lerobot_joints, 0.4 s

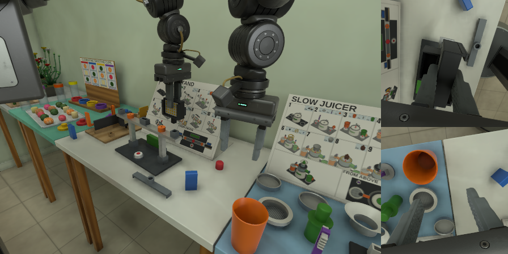R joints 110 55 -123 121 -70 1 134, 433 -377 234, 0 0 -100, -32 95 0, 60. L joints 109 -17 -114 84 -63 21 -68, 458 -98 264, 0 1 -100, -99 -17 0, 20. Torso joints 846. Base. Camera 109 -587 448, 60 69 -41, 76 -64 2
{"right_j1.pos": 110.2, "right_j2.pos": 54.6, "right_j3.pos": -123.1, "right_j4.pos": 120.8, "right_j5.pos": -70.2, "right_j6.pos": 1.5, "right_j7.pos": 134.4, "right_grip.pos": 54, "left_j1.pos": 108.7, "left_j2.pos": -16.9, "left_j3.pos": -113.5, "left_j4.pos": 83.9, "left_j5.pos": -62.9, "left_j6.pos": 20.8, "left_j7.pos": -68.3, "left_grip.pos": 18, "t1.pos": 846.1, "forward.pos": 0.0, "left.pos": 0.0, "turn_left.pos": 0.0}

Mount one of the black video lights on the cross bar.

{"right_j1.pos": 110.2, "right_j2.pos": 54.7, "right_j3.pos": -123.1, "right_j4.pos": 120.8, "right_j5.pos": -70.2, "right_j6.pos": 1.5, "right_j7.pos": 134.3, "right_grip.pos": 54, "left_j1.pos": 106.9, "left_j2.pos": -18.1, "left_j3.pos": -114.7, "left_j4.pos": 82.5, "left_j5.pos": -62.2, "left_j6.pos": 19.6, "left_j7.pos": -68.4, "left_grip.pos": 14, "t1.pos": 846.1, "forward.pos": 0.0, "left.pos": 0.0, "turn_left.pos": 0.0}
